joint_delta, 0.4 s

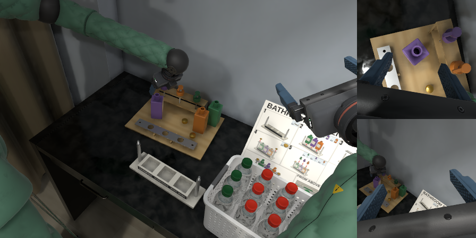R joints 1 35 40 126 -84 78 -55, 582 -511 630, 71 67 -21, 68 -59 43, 110. L joints 64 20 -91 88 50 -103 -33, 764 40 195, 10 46 -88, 97 -22 0, 80. Torso joints 910. Base. Camera 129 -574 896, 55 44 -71, 66 -75 5

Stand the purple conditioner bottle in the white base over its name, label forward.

R500500500499500500499500 L498499499497497503499500 B500500500
